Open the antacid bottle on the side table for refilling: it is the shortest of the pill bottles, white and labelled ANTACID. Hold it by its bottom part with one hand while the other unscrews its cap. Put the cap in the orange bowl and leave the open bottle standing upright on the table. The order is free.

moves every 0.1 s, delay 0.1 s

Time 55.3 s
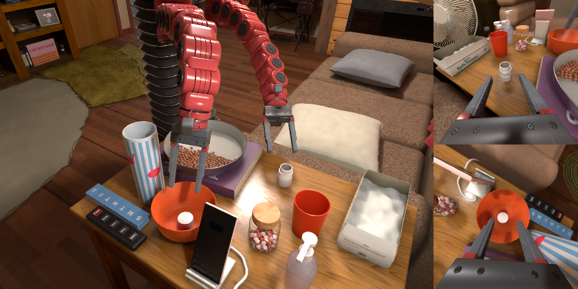C536 R480616370484592464402491518050e479543443 L545625416502542409400500498060e528569518

done
